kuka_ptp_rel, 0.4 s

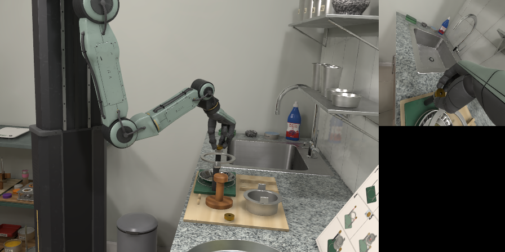R joints -80 6 113 7 -83 -8, 128 512 1051, -1 0 -100, 1 100 0, 23, tips 19 35 148, 30 76 150, 8 78 150, -13 52 67. Torso joints 833. Base. Camera 1224 -585 1466, -74 63 -22, 64 77 5

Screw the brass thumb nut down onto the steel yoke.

PTP_REL {A1 -9.22, A2 0.80, A3 -0.84, A4 -23.04, A5 -4.73, A6 34.31}
GRIP(8.4)
SET_middle({middle_x 0.3, middle_y 1.5, middle_z 0.4})
